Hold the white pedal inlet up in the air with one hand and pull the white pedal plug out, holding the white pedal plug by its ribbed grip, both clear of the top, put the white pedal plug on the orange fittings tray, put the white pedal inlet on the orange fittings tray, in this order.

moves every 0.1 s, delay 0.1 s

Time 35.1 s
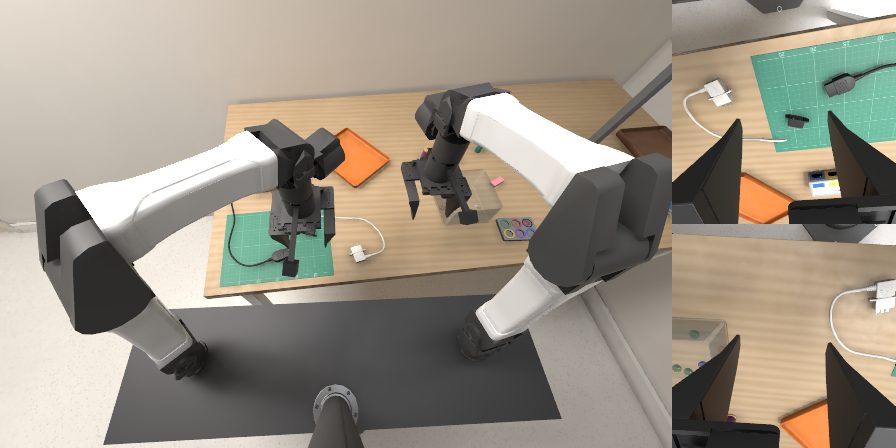C561 R555628330499600500400499494075 L483628312499600500400499495075

hold
R497502500499499500500 L500500500500500499500
R492504499499498500494 L501500501501499498500
R482510499497497500500 L503501502503499495500
R470516498495495499495 L503500504505498492500
R461521497493493499500 L503499506507497489500
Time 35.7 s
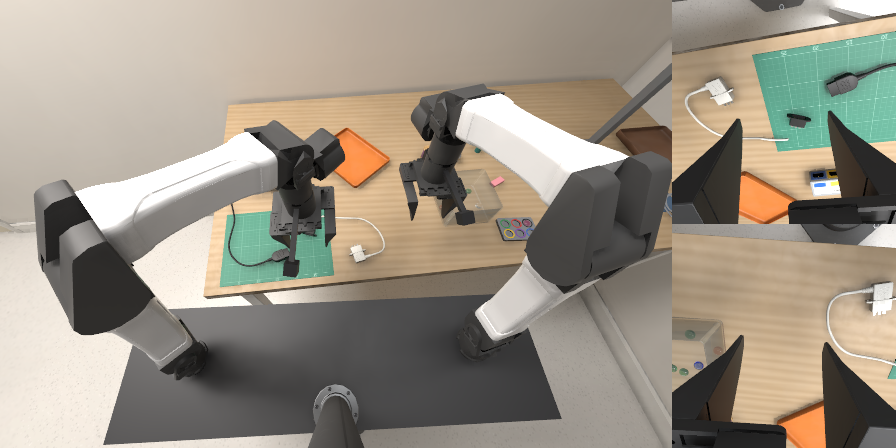C561 R553629330499600500400499493069 L484628313500600501400500494075

R455522498493491499495 L504498508508496487500
R453523499493491500500 L505499508508496486500
R452525498493491500497 L505499509507496486500
R454527496492492500500 L504500508507496487500
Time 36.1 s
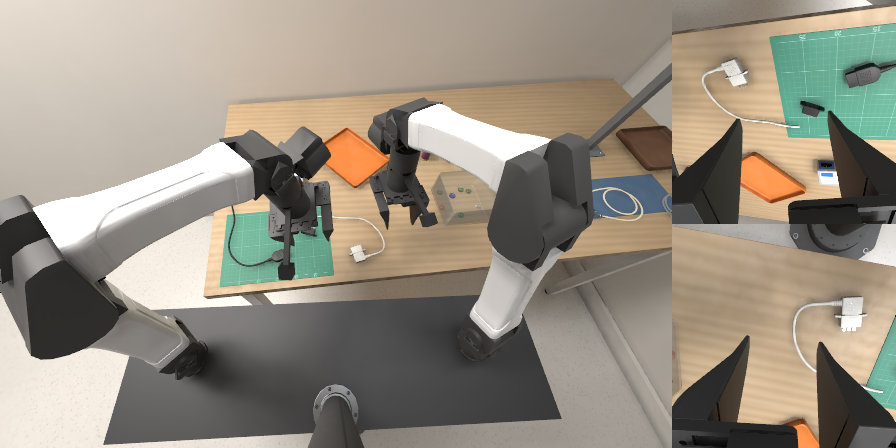C561 R536638328502599489402500481059 L486629315516598511402517491075

R457528496493493499500 L504499508507496488500
R463527497493494499500 L503499505506496490500
R471525497494495499500 L502498504504497493500
R478521497495496499500 L501499502502499496500
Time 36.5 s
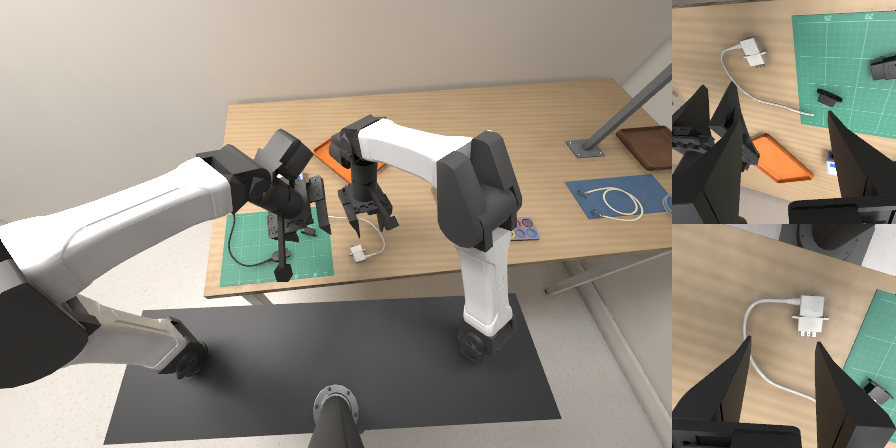C561 R520648327504598481404498472056 L487629318530593521406533488075

R485515497 L500499501
R490510498498499500500
hold
hold
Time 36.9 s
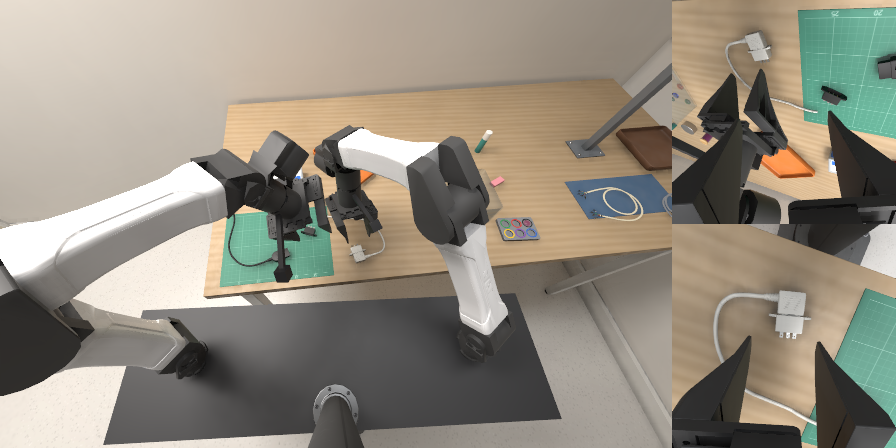C561 R515654327505597478405498468056 L488629319532592522407536488075

hold
R497505498
R497509497499500501497
R497517495
R498523492498500500497
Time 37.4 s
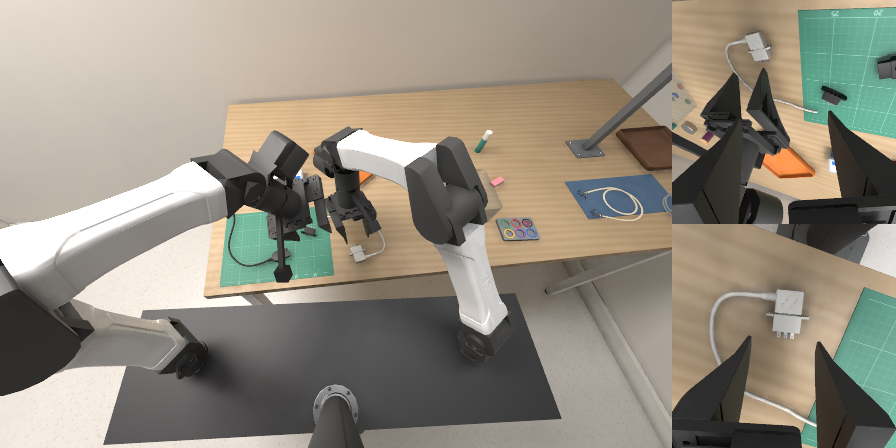C561 R514655327504597478405497468055 L488629319532592522407536488075

R499526491498500500500
R499525492
R500522494
R500519495
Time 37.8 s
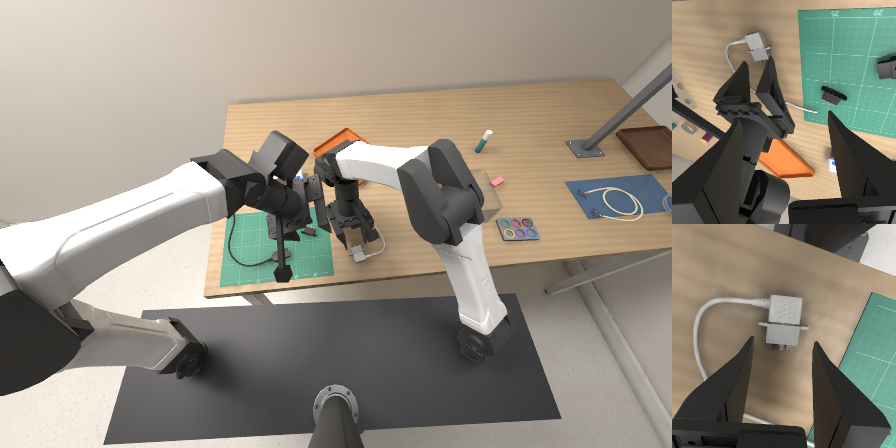C561 R513663325504597477405496468052 L488629319532592522407536488075

R500514495
R500511496
hold
hold
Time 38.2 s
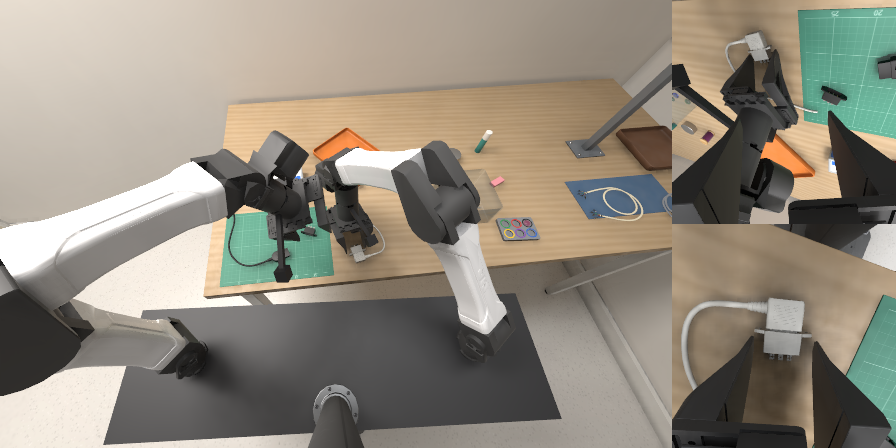C561 R514667325504597477405496468052 L488629319532592522407536488075

hold
R500505496498501500460
R500505496498501500460
R500504496499500500460
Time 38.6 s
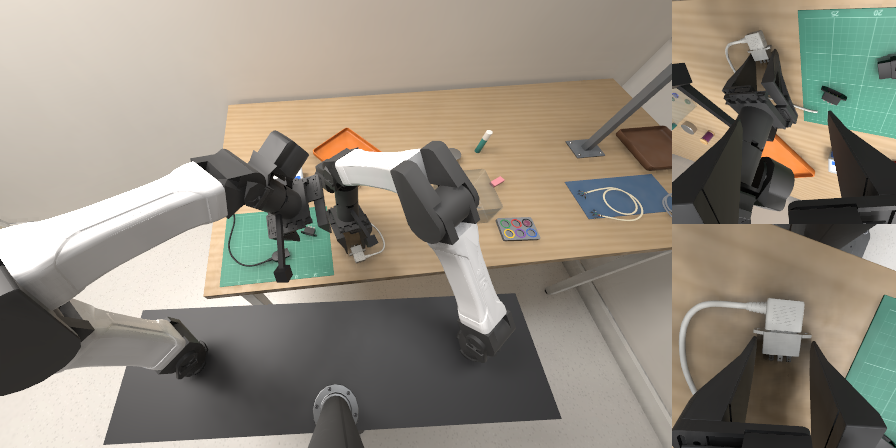C561 R514667325503597477405496468036 L488629319532592522407536488075

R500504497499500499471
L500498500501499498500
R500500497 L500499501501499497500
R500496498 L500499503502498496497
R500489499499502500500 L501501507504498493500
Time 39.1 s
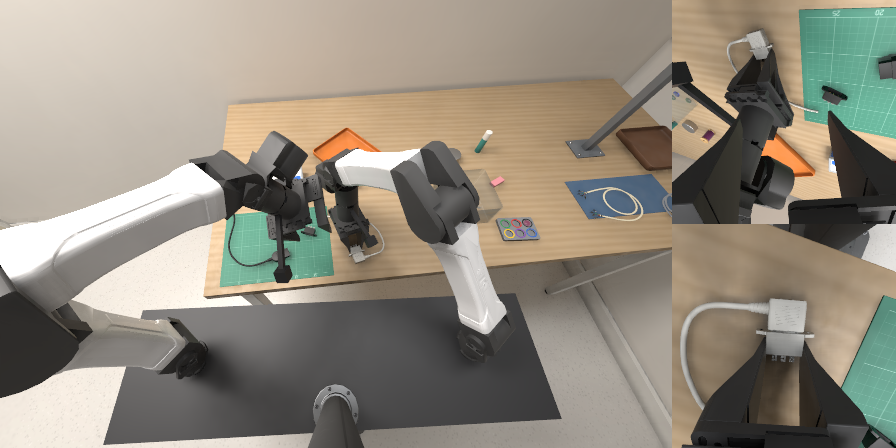C561 R513667324503597477405496468029 L488629319533592523408536488075

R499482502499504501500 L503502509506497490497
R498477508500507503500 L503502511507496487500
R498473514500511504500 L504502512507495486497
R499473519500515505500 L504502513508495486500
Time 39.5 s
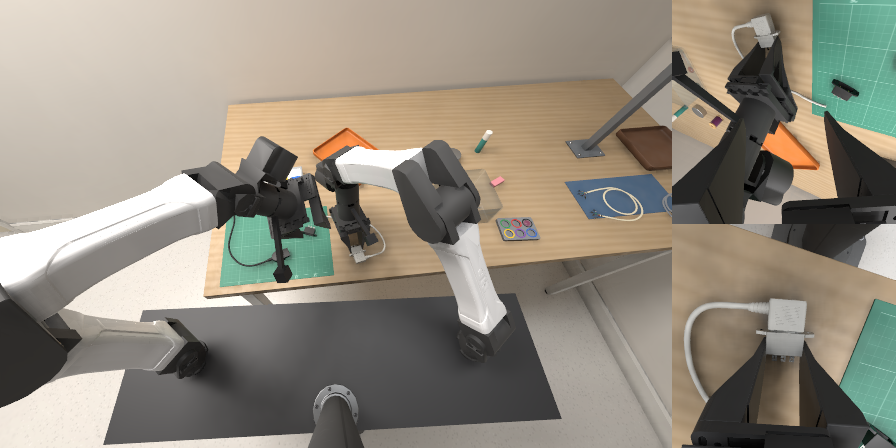C561 R514664324503597474404496472029 L489630322542585530413548487069

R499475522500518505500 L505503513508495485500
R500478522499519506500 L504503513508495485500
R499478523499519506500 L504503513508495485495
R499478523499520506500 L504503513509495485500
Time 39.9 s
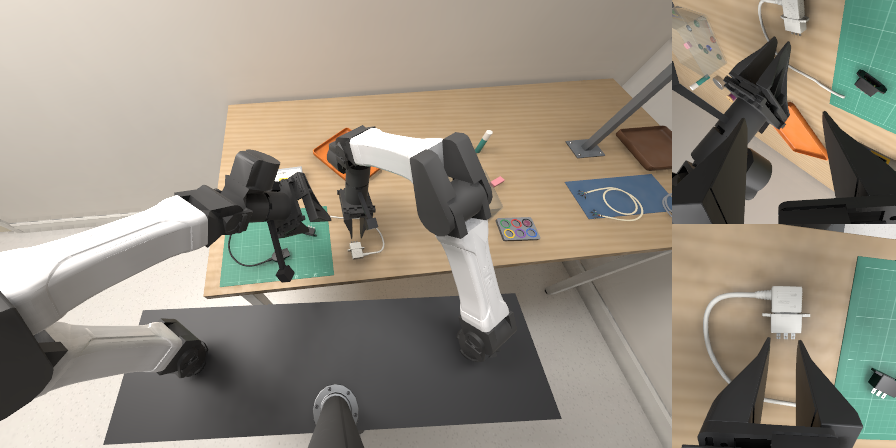C561 R514657331492596473401490493013 L491632327555573542424564487066

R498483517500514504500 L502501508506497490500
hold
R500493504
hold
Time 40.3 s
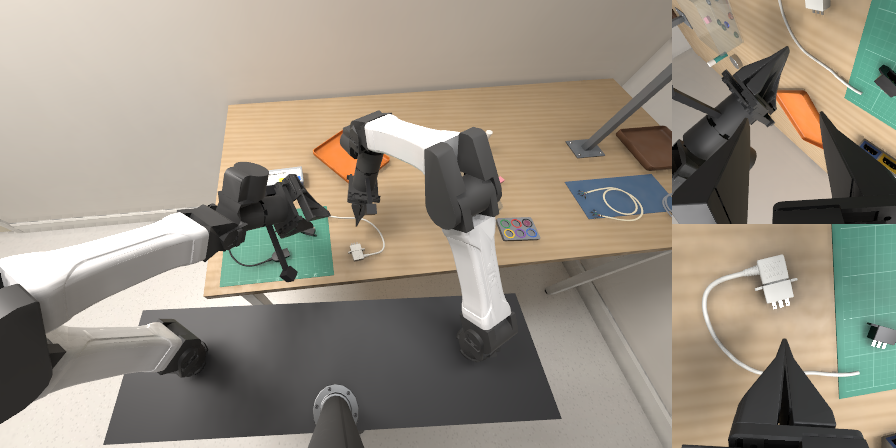C561 R514652337484595474402486511000 L492633331561562549434574490061

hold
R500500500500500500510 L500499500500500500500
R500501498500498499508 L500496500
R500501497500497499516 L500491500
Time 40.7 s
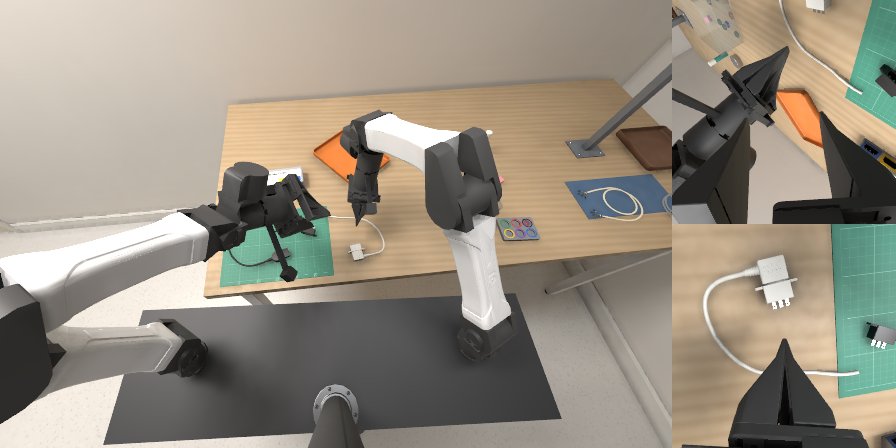C561 R514652337484595474402486511002 L492633331561562549434574490061

R499502493501493498500 L500482501
R498503488501489497523 L500473502
R497504483502486495500 L502469502
R498505481502485494513 L502471502
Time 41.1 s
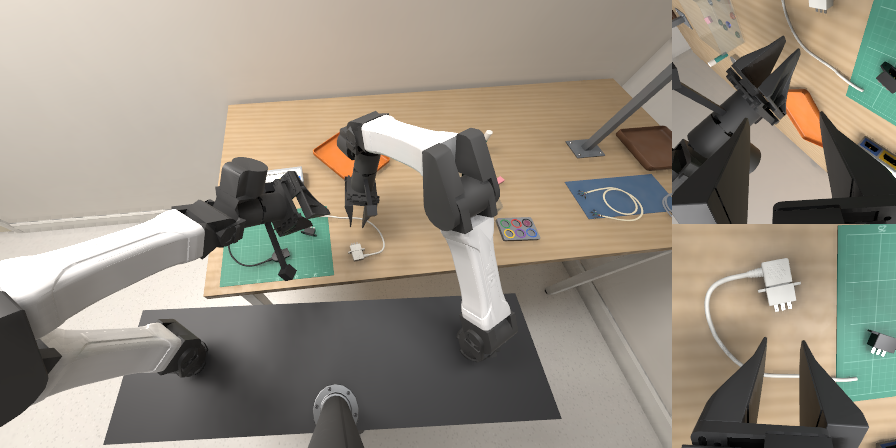C561 R514653336487596474401488505029 L491631330561563548433573489061

R499504482502485495500 L501478502
R499502485501487496505 L500486501
R499500489501490497500
R500499492501493498500 L501494500
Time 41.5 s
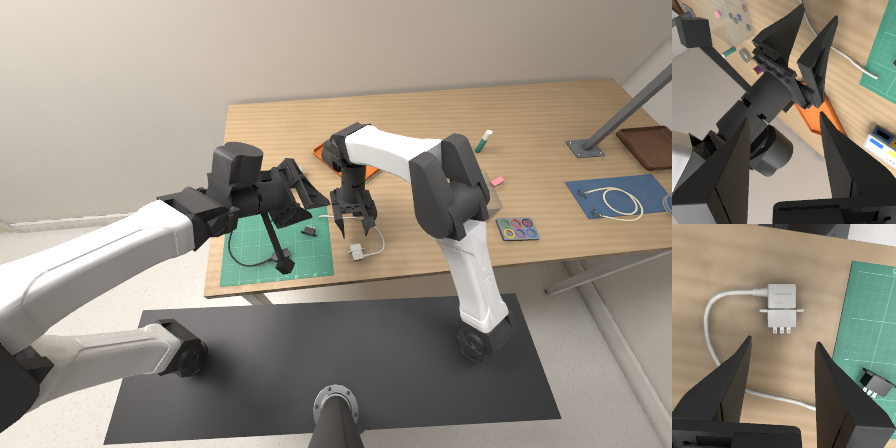C561 R513655329498597475401494485056 L492622331561562549433574489061

hold
R501499497501498499500
hold
hold
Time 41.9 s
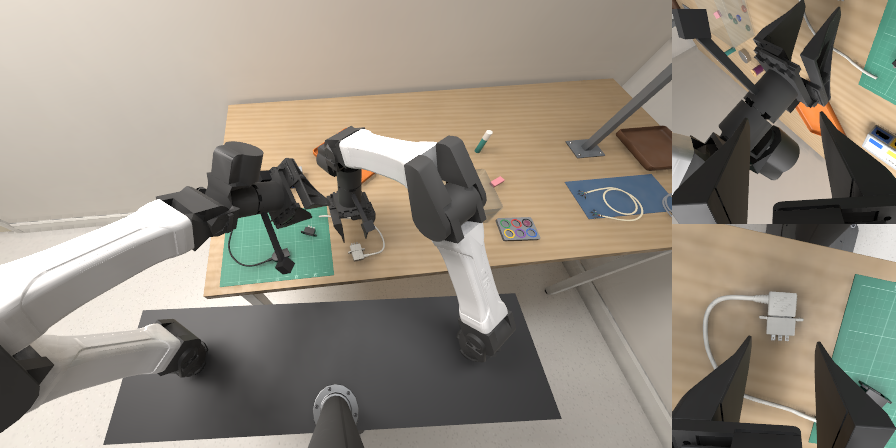C561 R513655327502597475402496480056 L492622331561562549433574489061

R500500499
R500504499502498501497
R500509499
R501513498502497501500
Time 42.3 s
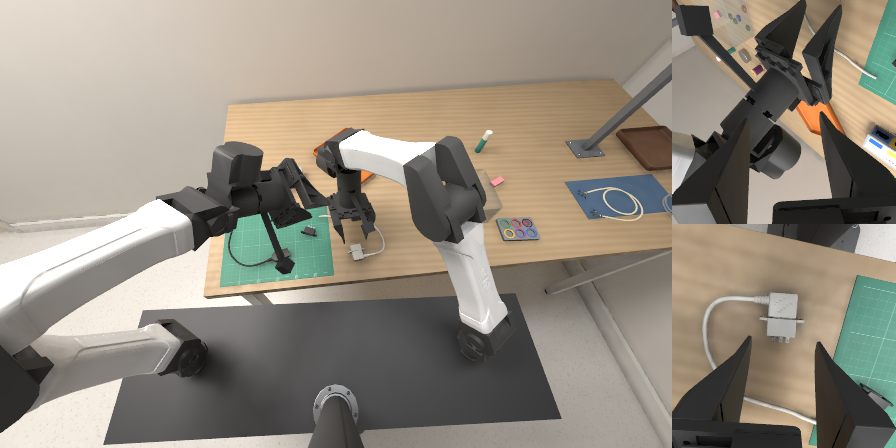C561 R513657327502597476402497479053 L492622331561562549433574489061

R501517498502497500500
R502520497
R502521497500498499500
R503520496499498498497
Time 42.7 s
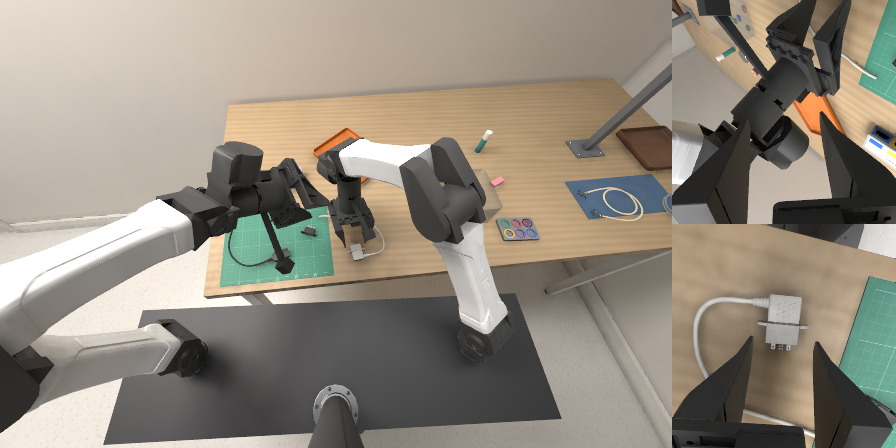C561 R513662327501598478403496477053 L492622331561562549433574489061

R503517496
R503512496
R502508497
hold
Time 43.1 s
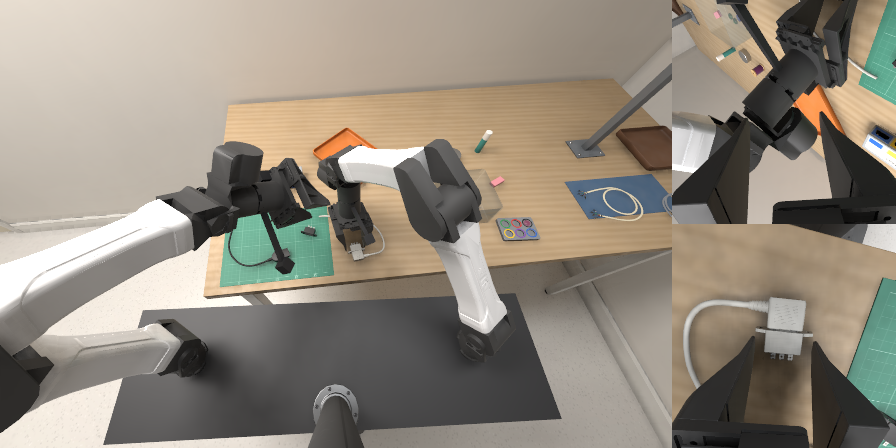C561 R513667326502597478403497476050 L492622331561562549433574489061

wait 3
R502505497499499499460
R502505497499499499460
R501505497499499499460
R501505498499499499470
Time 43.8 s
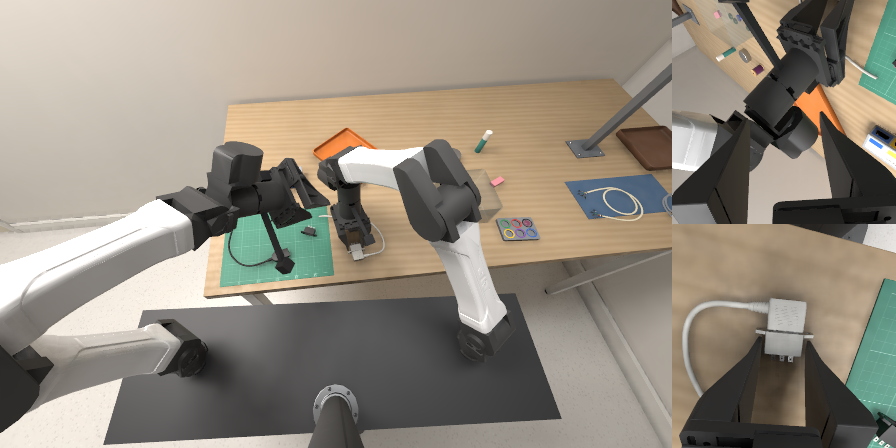C561 R513667326502597478403497477030 L492622331561562549433574489061

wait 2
R501503498
R501499498 L500495502502499498500
R501493499499500499500 L501498503502499497500
R501485501499501500500 L502502504503498495500
R500478507500505501500 L501507505504498493497
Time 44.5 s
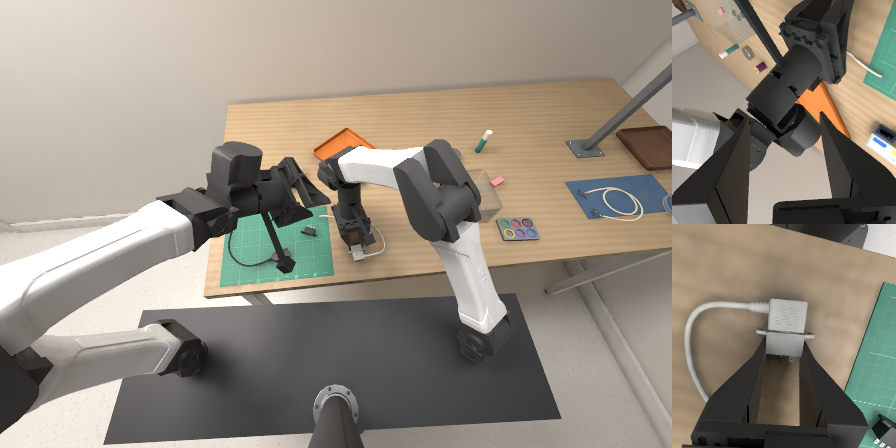C561 R514667326503597477403497477029 L492622332562561550435575490061

R499474513500509503500 L500510505504497492500
R499472519500514505500 L500510506504497492500
R499473523500518507500 L501510507504497492500
R499475525500520507500 L501512508504497492497
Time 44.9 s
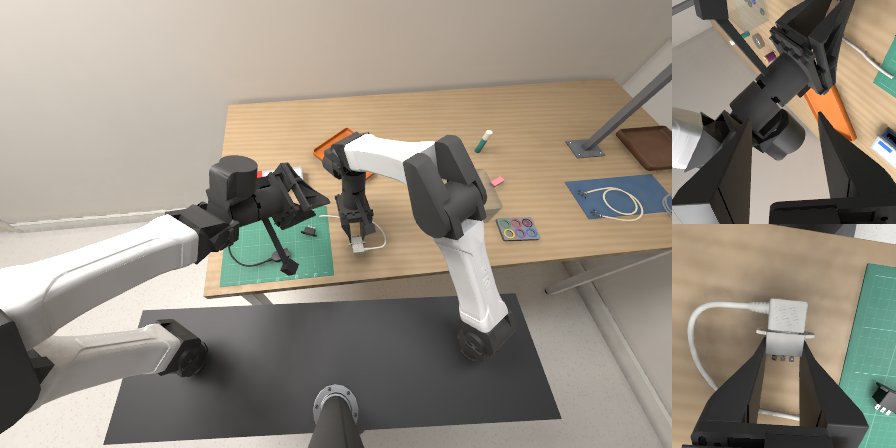C561 R514659330497597474401494490029 L493625334566550556443582493058

R498476524499521507500 L501514506503498492500
R498476523499521507500 L501515505503498492500
R499476523498521507500 L501514506504497492500
R500475524499521506500 L501513506504497492500
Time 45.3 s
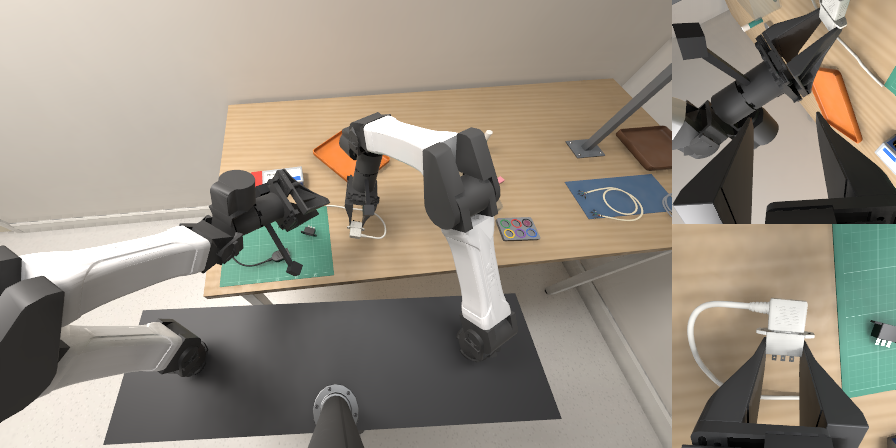C561 R514653339483595475402487517029 L494629337568540561453588496055

R499475525499521506500 L500513506504497493500
R500476524499521507500 L500513506504497493496
R501476524499521507500 L501513506504497492500
R501476524499521507500 L501512507503497492497
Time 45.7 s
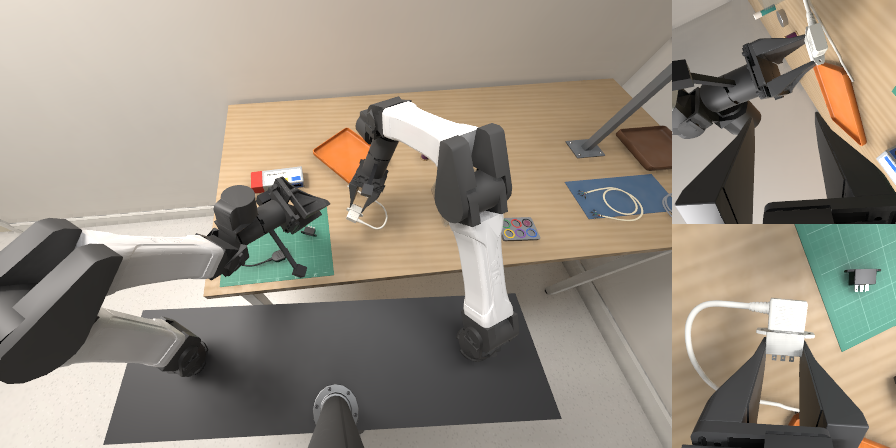C561 R514647346472593478410482540029 L494632339569530565461592499053

R500476525499520507500 L502511508503497493500
R499475526500519507500 L505510511503498495500
R499476525501518507500 L509510513502498497500
R499479521501515506500 L511507514
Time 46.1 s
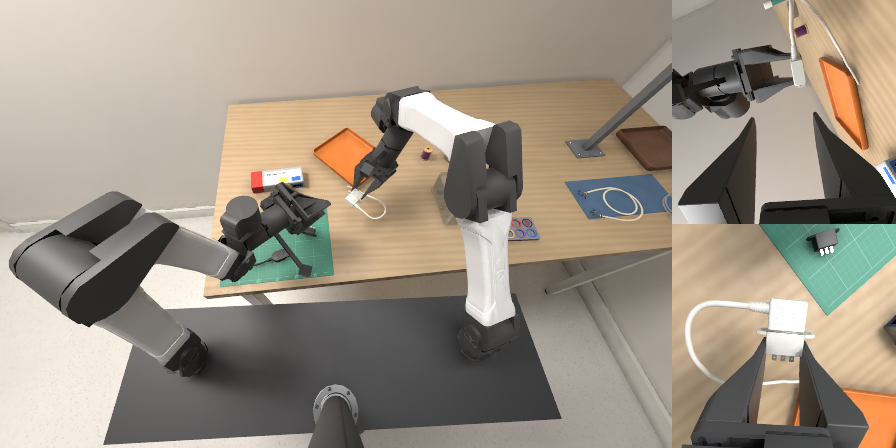C561 R515641356460590485427478565029 L496637342570521568469595502050

R499483515501510504500 L510502513
R499485510501506503500 L508499509
hold
hold
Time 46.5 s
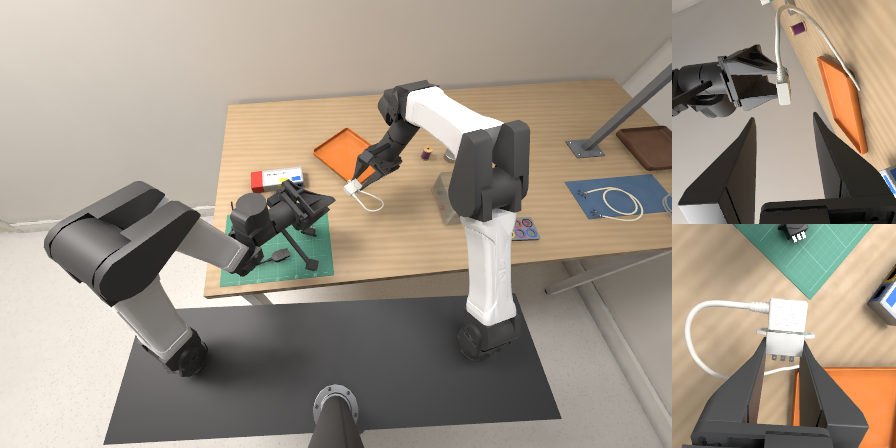C561 R515638360456589489435477573029 L499639346569521569470595502050

R500492503
hold
L503499503
L505499505500500499500
L509501508499500499495
L514503513498501499500
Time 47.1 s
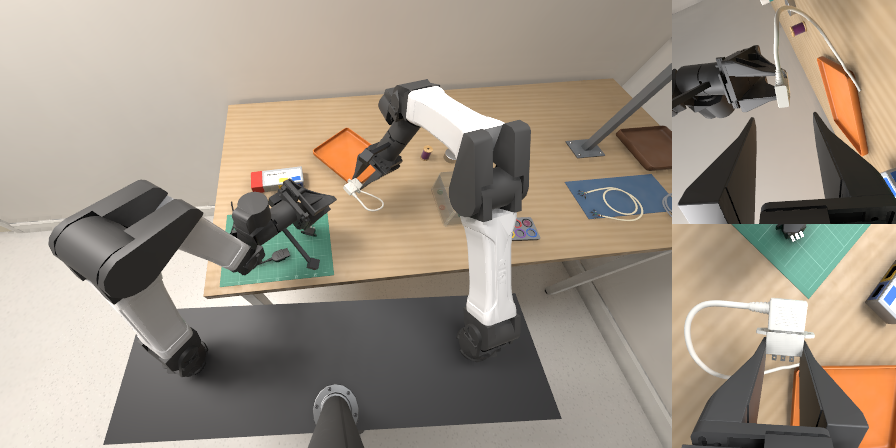C561 R515637361455589489436476573029 L499639347569521569470595502050

L518507517497501499495
L520509519496501499500
L519510517496501500496
L518509516
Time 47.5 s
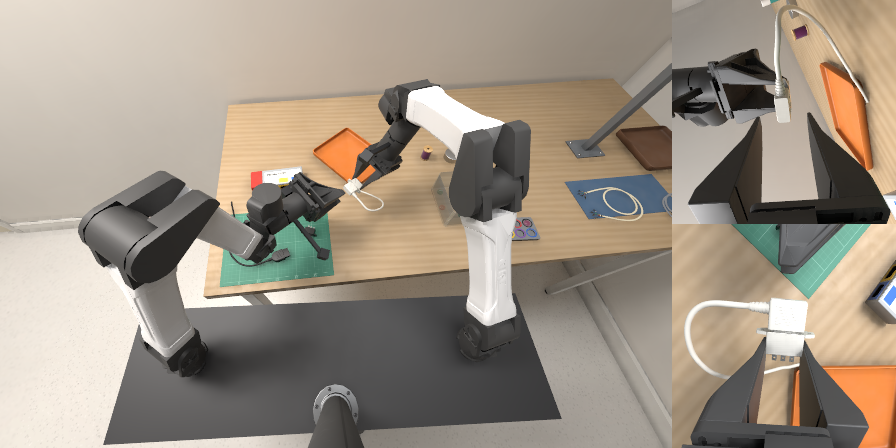C561 R515637361455589489436476573029 L505640353570521568472596500040

L515508513498500500497
L513507511498500500500
L510507508
L507505505
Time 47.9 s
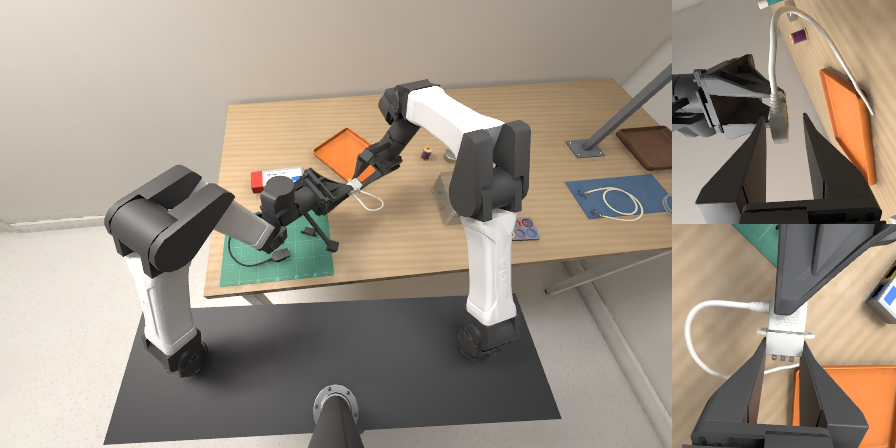C561 R515637361455589489436476573029 L511642359571522567472596498033

L504505503
hold
hold
hold
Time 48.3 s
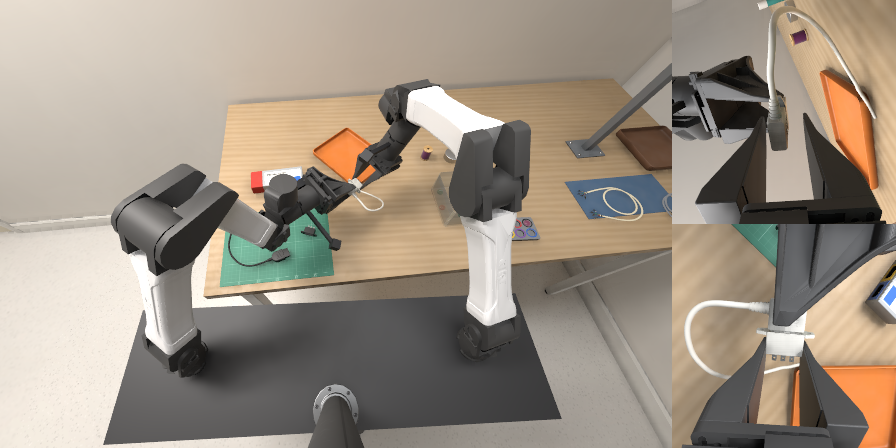C561 R515637361455589489436476573029 L512642360571522567472596499033

L502504501499499500467
hold
L501505500498500501500
R499492502 L500508500
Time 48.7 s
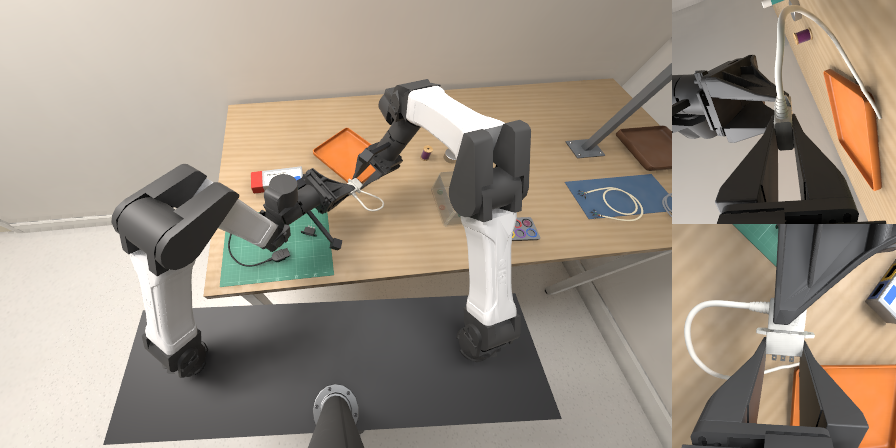C561 R515637361455589489436476573029 L512641360571520567473596499014

hold
R501493505503502501500 L499507497
R503495508504502500500 L496507495498501502500
R506497513507503497500 L494506490
R509499519510505495500 L492505486498503502500
R514501525513506493500 L489504482498504501500
R520504532516508491500 L489503480498505501500
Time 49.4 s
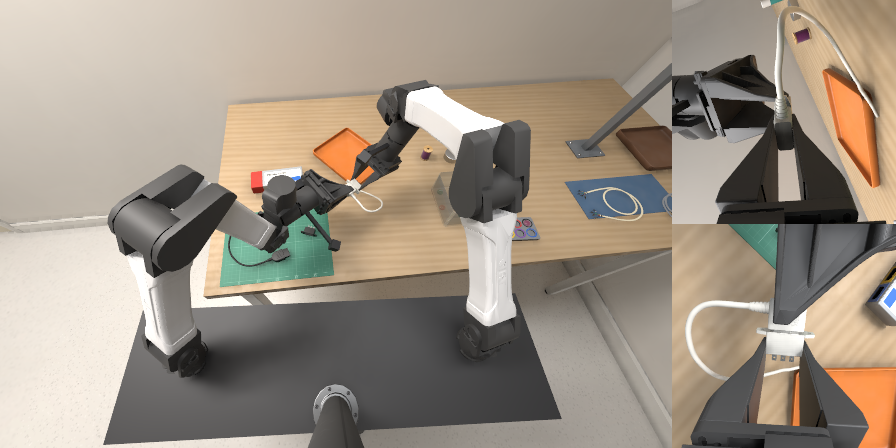C561 R514637360456589490436477573029 L511641359571521567472596500014

R527506540519509488500 L488502477498506501500
R535509547522511485500 L488502475
R543511555524513482500 L488502474498507501500
R551514562526515480500 L488503472497509501500
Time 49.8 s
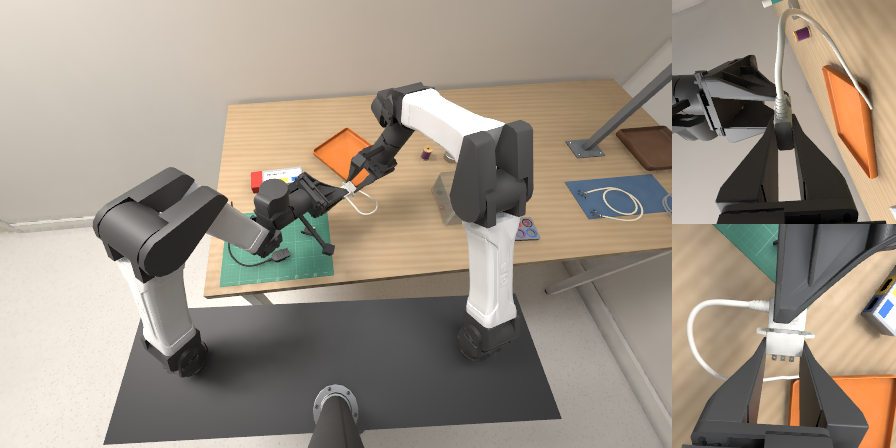C561 R512637358456589492436476573029 L508640356571520568472596500014

R554514567527516479500 L488501472497509500500
R538508544518512485500 L492494480500507499500
R517502521511506489500 L495490487
R507497510507503494500 L496490492
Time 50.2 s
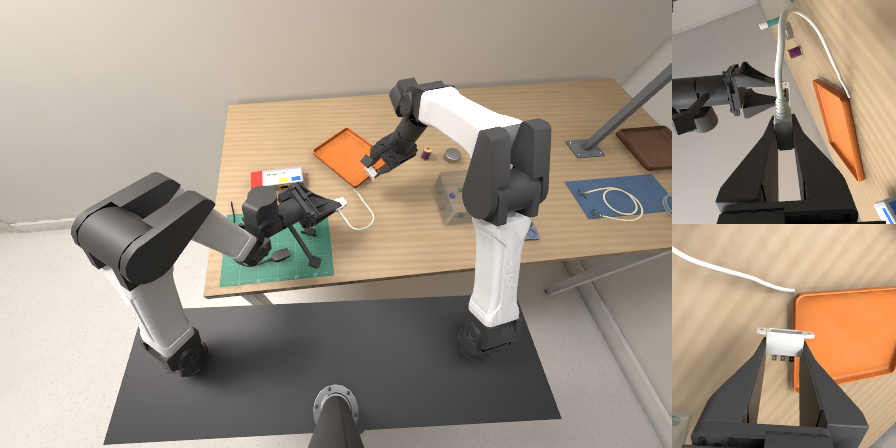C561 R526642375475595518442470576029 L503642348576524561471596499014

R502495506505502497500
R500495503 L498494498502501499500
hold
hold
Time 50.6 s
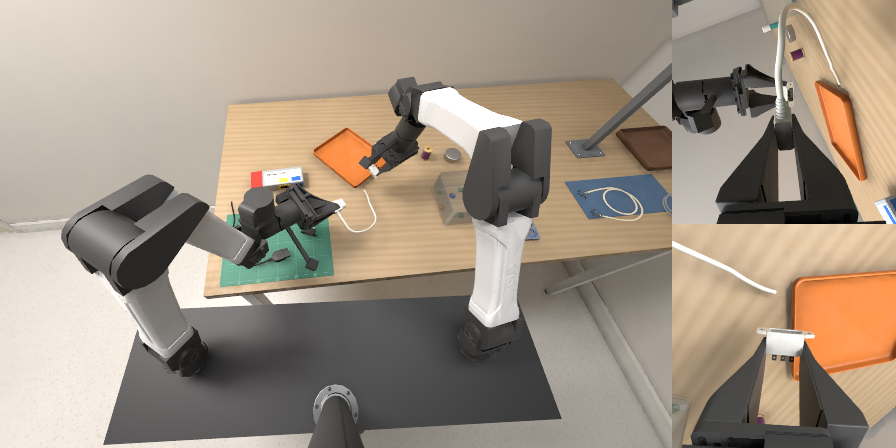C561 R528642378481595524443469576029 L503641346577524560471596499014

hold
hold
hold
hold
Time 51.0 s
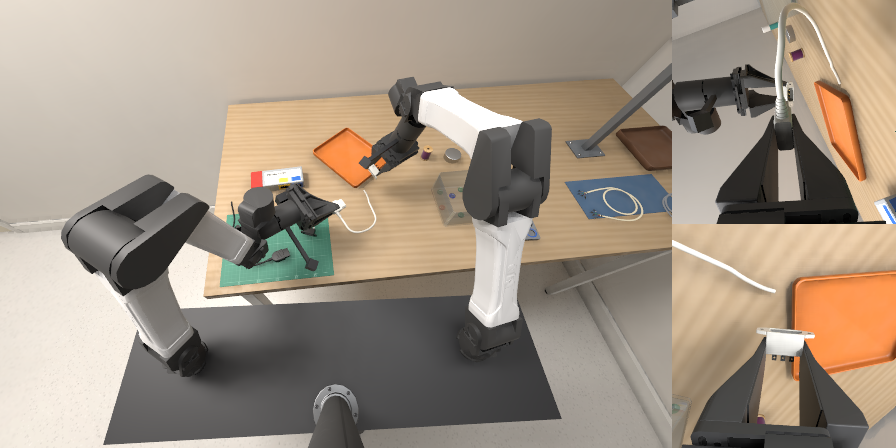C561 R528643378481595524443469576029 L502641345577524560471596499014

R503494500 L500490502502500498500
R508494500 L501485506503499498500
R513494501 L502476513503496497500
R521494503 L503469522504494496500
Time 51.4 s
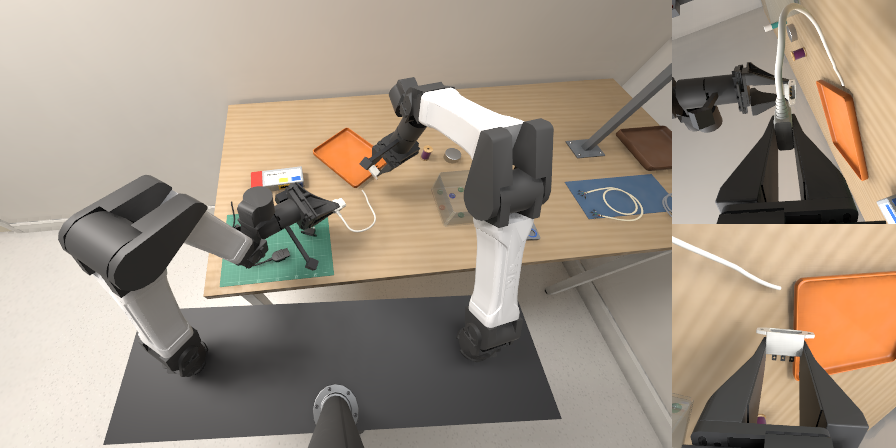C561 R530642377481595524442470576029 L503640346576523561472596500014

R527494503 L503469533504491495500
R530494502 L504476541503489495500
R528494501 L504487549501486495500
R524494501 L504499555500484495500
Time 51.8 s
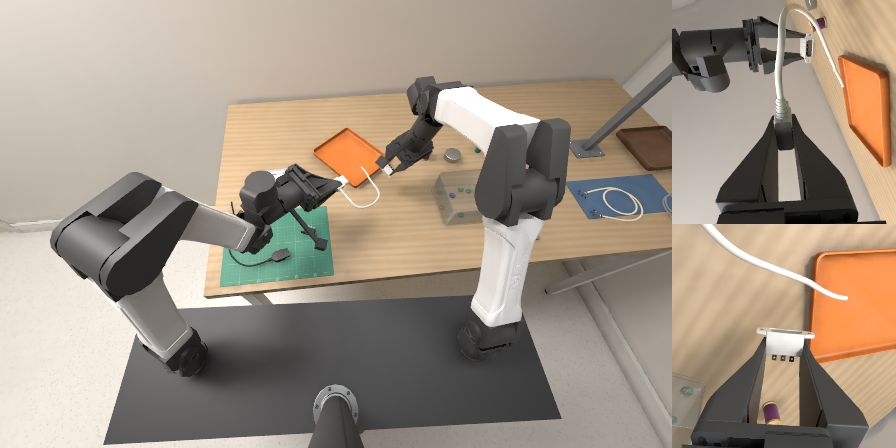C561 R540642378482595524443470576029 L504630358570516570477597500014

R518494501 L504508557498483495500
R513494501 L503509557498483495500
R507495500 L503507558499484495500
L503507558500484495500
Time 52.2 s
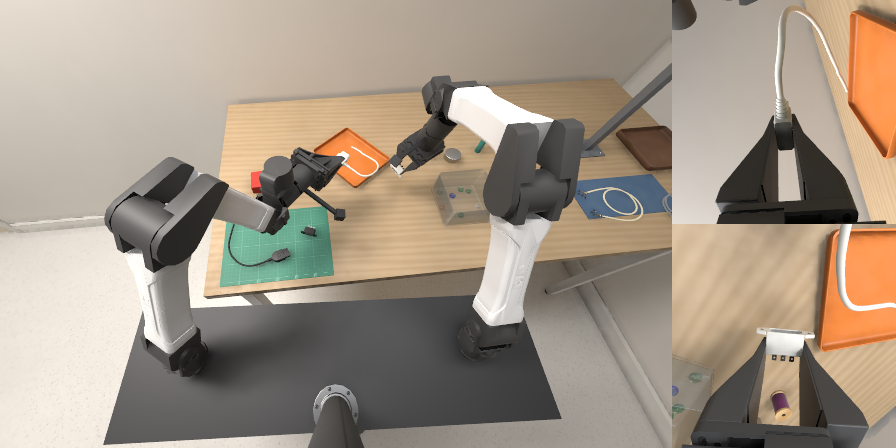C561 R546642379482595524443469576029 L506632377556514582483598495014

L504509555499484495500
R501494500 L503511554498484496500
L502514547496486497500
L502518538493489499500
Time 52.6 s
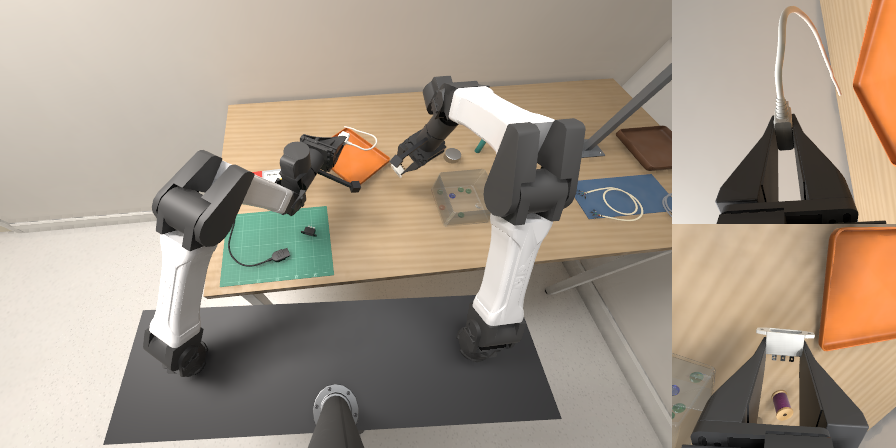C561 R547642379482595524443470576029 L507634398538512591490599491014

L501524524489492501500
L501527515485495503500
L500530507483497504500
L500530503482499505500
